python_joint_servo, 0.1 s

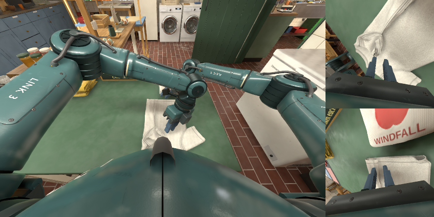R joints 79 25 -89 75 -77 57 43, 551 -10 60, 5 54 -84, 1 -84 -54, 19. L joints 98 -5 -110 88 111 -90 123, 336 -30 69, -20 33 -92, 54 -75 -38, 20. Torso joints 370. Base. Head 0 50. Camera 106 0 474, 64 0 -77, 0 -100 0
right.servo_j([1.378, 0.430, -1.557, 1.304, -1.352, 0.999, 0.759])
right.gripper.move(0.019)
left.servo_j([1.708, -0.085, -1.919, 1.531, 1.929, -1.564, 2.139])
left.gripper.move(0.020)
torso.move(0.370)
base.move(0.000, 0.000, 0.000)
head.move(-0.001, 0.872)

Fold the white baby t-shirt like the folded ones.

right.servo_j([1.431, 0.452, -1.583, 1.330, -1.380, 1.056, 0.794])
left.servo_j([1.720, -0.102, -1.878, 1.520, 1.911, -1.531, 2.153])
